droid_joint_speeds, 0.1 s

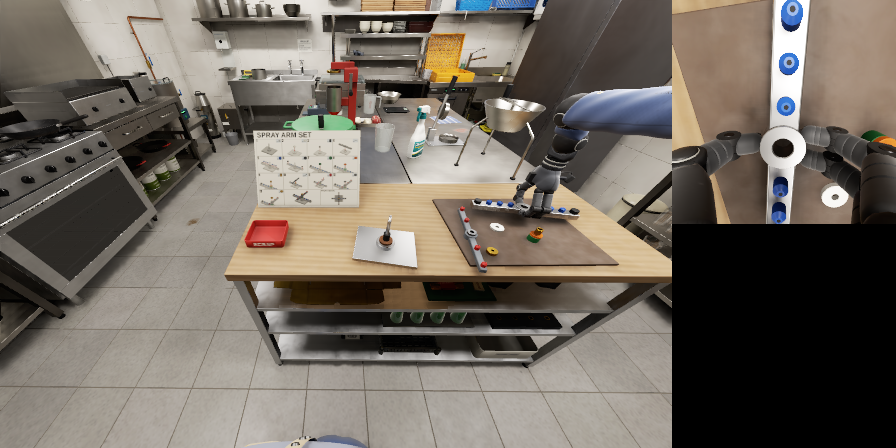R joints 115 43 -137 64 -72 29 -68, 899 -618 889, -1 1 -100, -100 8 1, 43, tips 0 -36 161, 15 29 159, -15 29 159. Torso joints 585. Base. Camera 142 1 1409, 75 9 -65, 12 -99 -1

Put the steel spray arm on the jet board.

[-0.10, 0.05, 0.12, 0.00, -0.01, -0.10, -0.02, 0.82, 0.000, 0.000, 0.000, 0.000, 0.000, 0.000, 0.000, 0.000, 0.000, 0.003, 0.000, 0.000, 0.00]
